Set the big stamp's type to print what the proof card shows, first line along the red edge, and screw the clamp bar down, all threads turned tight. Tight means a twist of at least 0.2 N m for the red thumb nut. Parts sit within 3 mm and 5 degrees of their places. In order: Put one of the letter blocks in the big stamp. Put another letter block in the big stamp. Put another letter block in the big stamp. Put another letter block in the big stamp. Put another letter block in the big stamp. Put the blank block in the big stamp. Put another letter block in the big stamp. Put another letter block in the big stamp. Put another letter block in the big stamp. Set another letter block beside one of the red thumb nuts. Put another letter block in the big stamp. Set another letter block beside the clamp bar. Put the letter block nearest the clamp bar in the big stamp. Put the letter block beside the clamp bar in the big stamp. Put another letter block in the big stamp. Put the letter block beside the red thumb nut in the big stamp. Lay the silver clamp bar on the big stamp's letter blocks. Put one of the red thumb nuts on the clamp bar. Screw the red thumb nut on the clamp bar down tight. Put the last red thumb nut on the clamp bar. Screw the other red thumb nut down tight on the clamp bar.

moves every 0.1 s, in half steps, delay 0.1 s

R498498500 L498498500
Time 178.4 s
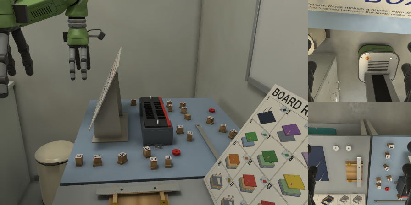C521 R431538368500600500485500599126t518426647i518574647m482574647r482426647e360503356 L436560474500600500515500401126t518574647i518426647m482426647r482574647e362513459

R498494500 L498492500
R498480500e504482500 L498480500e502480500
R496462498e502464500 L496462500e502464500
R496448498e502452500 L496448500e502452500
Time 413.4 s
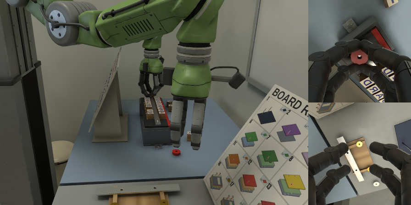C521 R519564362500600500477500403028t518478647i518521647m482522647r482478647e455514403 L498588499500600500592500461000t518507646i518495647m482494647r482506647e422528512

L498496502502384500500t500507500i500491500m500492500r500508500
L498496500502382500500i500492500r500507500
L498498500500382500500i500496500r500503500
L498500502500384500500i500499500m500499500
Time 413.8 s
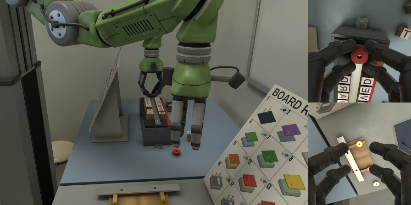C521 R519564361500600500477500403028t518478647i518521647m482522647r482478647e455514403 L498588499500600501595500532011t518514646i518487646m482486647r482513646e422526512

L498500502500384500500
L498500500500384500500
L498498500500384500500
L498498500500384498500
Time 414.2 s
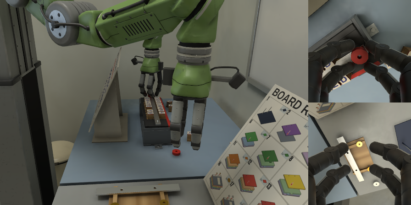C521 R519564362500600500477500403028t518478647i518521647m482522647r482478647e455514403 L498588499499600500539500592013t518515646i518485646m482485647r482514646e423523512

L498500502500384498500
L498500502500384500500
L498498502500384500500
L498498500500384500500
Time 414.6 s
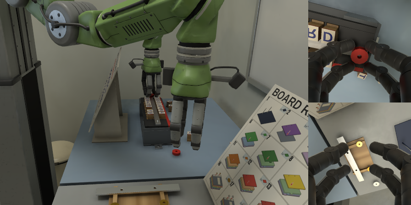C521 R519564361500600500477500403028t518478647i518521647m482522647r482478647e455514403 L498588499499600500458500591013t518515646i518486646m482485647r482514646e423520512

L498500500500384500500
L498500502500384500500
L498498502500382498500
L498498500500382498500
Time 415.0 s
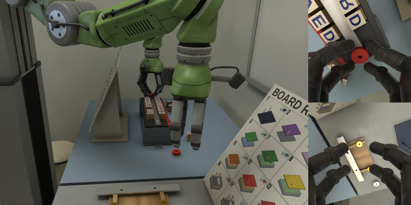C521 R519564361500600500477500403028t518478647i518521647m482522647r482478647e455514403 L498588499499600500405499530013t518515646i518486646m482485647r482514646e423517512

L498498500500384500500
L496500502500384500500
L498500502500384498500
L498498500500384498500
